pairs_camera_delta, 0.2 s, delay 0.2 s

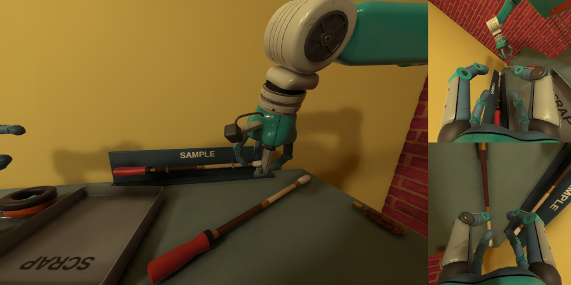R 91 43 299, -6 78 62, 17 -60 78, 36, tips 0 -25 123, 25 0 123, 0 25 124, -25 0 123. L -320 -7 200, 99 -8 14, 15 33 -93, 55, tips 0 34 123, 34 0 123, 0 -34 123, -34 0 123. Base. Camera 1094, 0 -97 -24

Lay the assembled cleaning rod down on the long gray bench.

done
